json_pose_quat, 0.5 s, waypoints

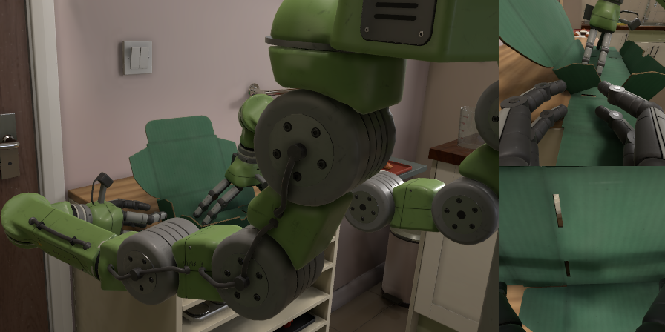R 622 -77 871, 22 1 -98, -4 100 0, 126, tips 19 -102 127, 18 103 128, -18 102 129, -18 -102 129. L 615 146 906, 16 -95 -25, -99 -17 -1, 39, tips 19 27 147, 18 -28 146, -18 -27 147, -18 27 147. Base. Camera -285 562 1327, 77 -57 -29, -58 -81 5
{"right": {"position": [0.622, -0.077, 0.871], "rotation": [0.108, -0.022, 0.994, 0.004], "gripper": 0.126, "thumb": [0.019, -0.102, 0.127], "index": [0.018, 0.103, 0.128], "middle": [-0.018, 0.102, 0.129], "ring": [-0.018, -0.102, 0.129]}, "left": {"position": [0.615, 0.146, 0.906], "rotation": [0.393, 0.602, -0.512, 0.470], "gripper": 0.039, "thumb": [0.019, 0.027, 0.147], "index": [0.018, -0.028, 0.146], "middle": [-0.018, -0.027, 0.147], "ring": [-0.018, 0.027, 0.147]}, "base": [0.000, 0.000, 0.000]}

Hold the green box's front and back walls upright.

{"right": {"position": [0.619, -0.078, 0.853], "rotation": [0.106, -0.021, 0.994, 0.004], "thumb": [0.020, -0.099, 0.129], "index": [0.018, 0.102, 0.128], "middle": [-0.018, 0.103, 0.128]}, "left": {"position": [0.583, 0.119, 0.902], "rotation": [0.393, 0.593, -0.565, 0.418], "index": [0.018, -0.028, 0.147], "ring": [-0.018, 0.028, 0.147]}}
